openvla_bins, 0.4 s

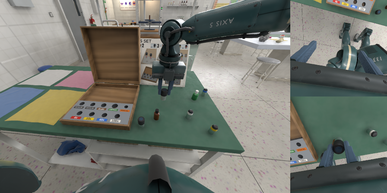R 81 -21 408, 0 77 64, 100 5 -6, 28. L -273 -84 76, 0 77 64, 100 6 -8, 110. Base. Head 6 40. Camera 1181, 0 -77 -64

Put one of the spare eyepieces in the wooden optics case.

128 128 128 128 128 128 53 128 128 128 128 128 128 255 127 173 128 128 128
